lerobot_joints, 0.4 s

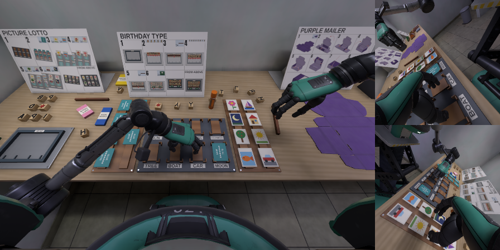R joints 21 58 5 105 100 -104 -65, 397 -334 169, 1 0 -100, 0 100 0, 44, tips 15 17 124, 24 76 125, 6 77 125, -10 40 67, -21 39 59. L joints 27 34 -41 127 63 -81 -31, 318 12 58, 0 -2 -100, 1 100 -2, 65, tips 15 -7 125, 24 -87 126, 7 -87 125, -10 -39 64, -22 -39 59. Torso joints 252. Base. Head 0 48. Camera 127 0 493, 57 0 -82, 0 -100 0
{"right_j1.pos": 21.2, "right_j2.pos": 58.4, "right_j3.pos": 5.0, "right_j4.pos": 105.0, "right_j5.pos": 100.4, "right_j6.pos": -103.7, "right_j7.pos": -65.5, "right_grip.pos": 46, "right_thumb_x.pos": 15.1, "right_thumb_y.pos": 17.0, "right_thumb_z.pos": 124.4, "right_index_x.pos": 23.7, "right_index_y.pos": 76.2, "right_index_z.pos": 125.3, "right_middle_x.pos": 6.4, "right_middle_y.pos": 76.6, "right_middle_z.pos": 125.1, "right_ring_x.pos": -10.0, "right_ring_y.pos": 40.2, "right_ring_z.pos": 66.5, "right_little_x.pos": -21.3, "right_little_y.pos": 39.3, "right_little_z.pos": 59.2, "left_j1.pos": 26.6, "left_j2.pos": 34.3, "left_j3.pos": -41.1, "left_j4.pos": 127.3, "left_j5.pos": 62.6, "left_j6.pos": -80.8, "left_j7.pos": -30.5, "left_grip.pos": 68, "left_thumb_x.pos": 14.9, "left_thumb_y.pos": -6.6, "left_thumb_z.pos": 124.6, "left_index_x.pos": 24.0, "left_index_y.pos": -86.5, "left_index_z.pos": 125.7, "left_middle_x.pos": 6.7, "left_middle_y.pos": -86.8, "left_middle_z.pos": 125.3, "left_ring_x.pos": -9.9, "left_ring_y.pos": -38.9, "left_ring_z.pos": 64.5, "left_little_x.pos": -21.6, "left_little_y.pos": -39.0, "left_little_z.pos": 59.1, "t1.pos": 251.6, "forward.pos": 0.0, "left.pos": 0.0, "turn_left.pos": 0.0, "pan.pos": 0.1, "tilt.pos": 48.4}

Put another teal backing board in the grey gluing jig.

{"right_j1.pos": 21.2, "right_j2.pos": 58.4, "right_j3.pos": 4.9, "right_j4.pos": 105.0, "right_j5.pos": 100.3, "right_j6.pos": -103.7, "right_j7.pos": -65.5, "right_grip.pos": 46, "right_thumb_x.pos": 15.1, "right_thumb_y.pos": 17.6, "right_thumb_z.pos": 124.9, "right_index_x.pos": 23.7, "right_index_y.pos": 76.3, "right_index_z.pos": 125.2, "right_middle_x.pos": 6.4, "right_middle_y.pos": 76.6, "right_middle_z.pos": 124.8, "right_ring_x.pos": -10.1, "right_ring_y.pos": 41.0, "right_ring_z.pos": 66.0, "right_little_x.pos": -21.0, "right_little_y.pos": 39.4, "right_little_z.pos": 59.2, "left_j1.pos": 14.8, "left_j2.pos": 52.2, "left_j3.pos": -25.3, "left_j4.pos": 131.8, "left_j5.pos": 77.4, "left_j6.pos": -76.4, "left_j7.pos": -41.6, "left_grip.pos": 68, "left_thumb_x.pos": 14.7, "left_thumb_y.pos": -6.7, "left_thumb_z.pos": 124.6, "left_index_x.pos": 23.9, "left_index_y.pos": -87.4, "left_index_z.pos": 125.7, "left_middle_x.pos": 6.6, "left_middle_y.pos": -87.0, "left_middle_z.pos": 125.3, "left_ring_x.pos": -9.9, "left_ring_y.pos": -39.9, "left_ring_z.pos": 65.5, "left_little_x.pos": -20.8, "left_little_y.pos": -39.1, "left_little_z.pos": 59.3, "t1.pos": 252.0, "forward.pos": 0.2, "left.pos": -0.1, "turn_left.pos": 0.0, "pan.pos": 0.1, "tilt.pos": 48.4}
